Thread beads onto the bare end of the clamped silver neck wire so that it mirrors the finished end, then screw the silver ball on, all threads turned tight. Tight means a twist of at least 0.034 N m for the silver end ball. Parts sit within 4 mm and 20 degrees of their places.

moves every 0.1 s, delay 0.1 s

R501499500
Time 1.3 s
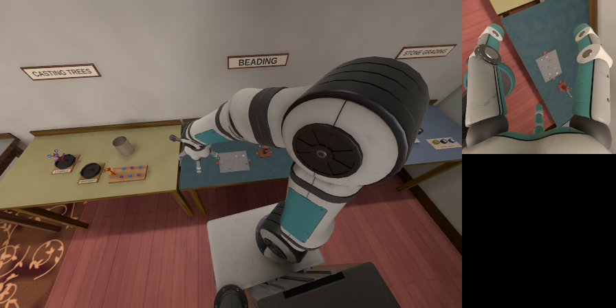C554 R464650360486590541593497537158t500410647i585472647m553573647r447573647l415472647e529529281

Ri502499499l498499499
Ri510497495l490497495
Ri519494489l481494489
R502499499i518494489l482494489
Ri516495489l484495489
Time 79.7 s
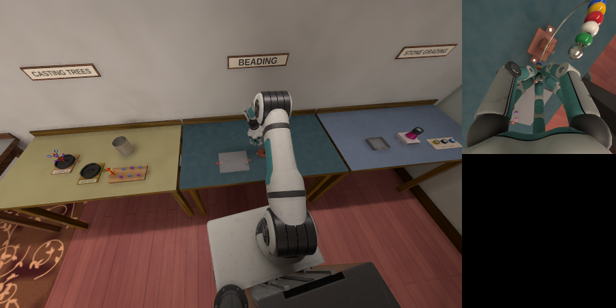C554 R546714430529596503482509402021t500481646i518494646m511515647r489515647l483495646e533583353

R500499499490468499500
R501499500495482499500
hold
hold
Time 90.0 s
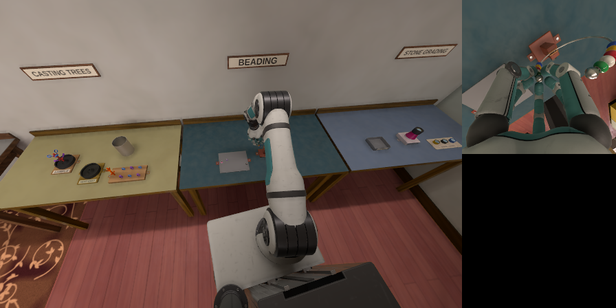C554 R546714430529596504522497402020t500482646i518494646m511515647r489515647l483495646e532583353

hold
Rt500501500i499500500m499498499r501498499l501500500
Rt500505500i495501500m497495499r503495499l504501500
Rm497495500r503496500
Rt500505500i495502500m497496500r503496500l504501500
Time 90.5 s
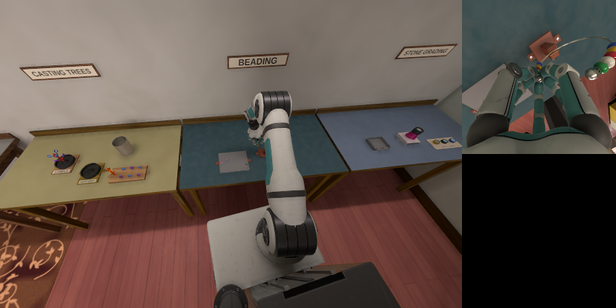C554 R546714430529596503521497402015t500484647i516495647m509513646r491512646l484495647e533583354

Rt500505500i495502500m497496500r503496500l505501500
Rt500499500i500501500m500500499r502497500l505501500
Rt500502499i498501499m498498499r502498499l501501499
Rt500505497i493502496m495494496r504494496l505502496
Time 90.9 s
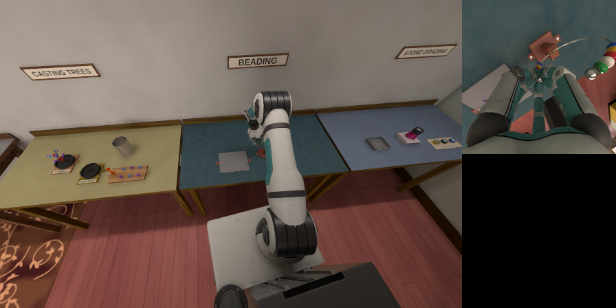C554 R546714430529596504521497402011t500486647i514495648m508511647r492510648l487496648e533583354

Rt500509496i488504493m493490494r507491493l509503494
Rt500509495i487504492m493489493r507490493l510504494
Ri488504493r507491493
Rl509503495
Rt500508496
hold
R500499499501502500500
R500499499504512500500
R500499499508525501500
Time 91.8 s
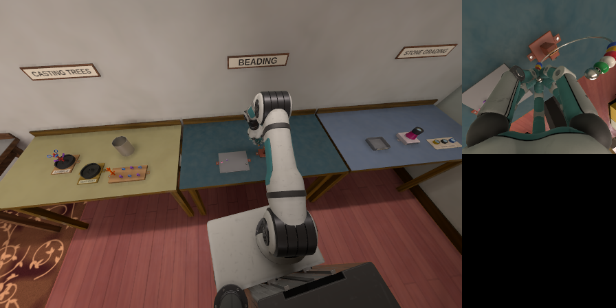C554 R546714430529596504520498402009t500487647i513496647m507510647r493509647l488496646e533583354

R501499499511537502500
R501498499514545502500
R500498499515549502500
R500498499515550502500
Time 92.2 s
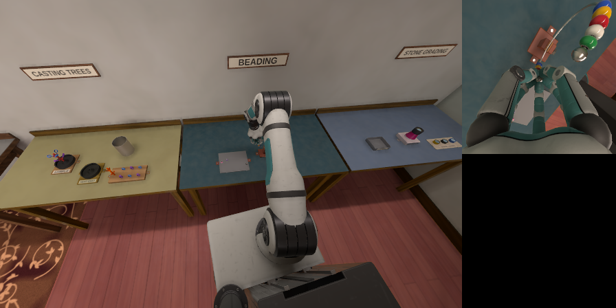C554 R546714430529596504470513405009t500487647i513495647m507510647r494509646l488496646e533583353

R501499499515550502500t500509495r505492495
R501499499515550502500
R501498499515550502500
R501499499515550502500m495491495r505491495
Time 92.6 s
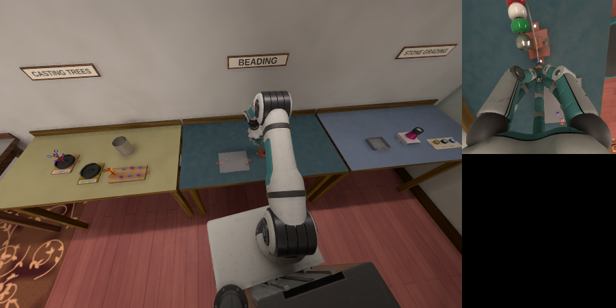C554 R546714430529596504415527456008t500487647i512495647m507509646r494510646l488496646e533583353

R501499499515550502500
R500499499515550501500
R500499499515550501500i490505495m494492495r505490494l511502494
R501499499515550502500
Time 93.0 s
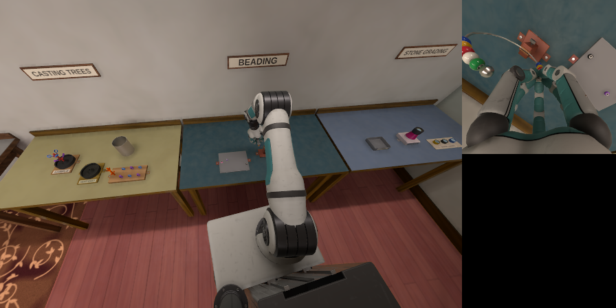C554 R546714430529596503409526532009t500487647i512495646m508509646r493510647l487496647e533584354

R501498499515550502500
R501498499515550502500
R501499499516549501500t500509495i492503495r507489492l512503492
R501499499516549501500
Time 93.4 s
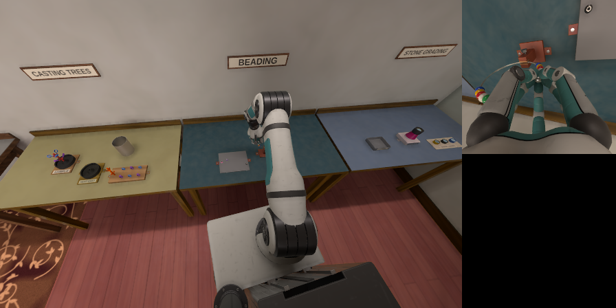C554 R546714430528596503456510589009t500487647i511497646m507509646r492510647l487495647e533584353

R501499499515550502500
R501498499515550502500
R501498499515550502500
R500498499515550502500i492501497m493492495r508488492l512504493
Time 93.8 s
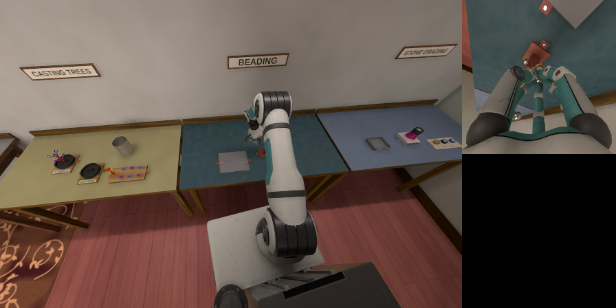C554 R546714430529596503529488595009t500488646i511497645m507510647r492510647l487495646e533584353

R500498499515550501500
R501498499515550501500
R501499499516550502500t500507496m492491493r509488491l511504493
R501499499516550502500
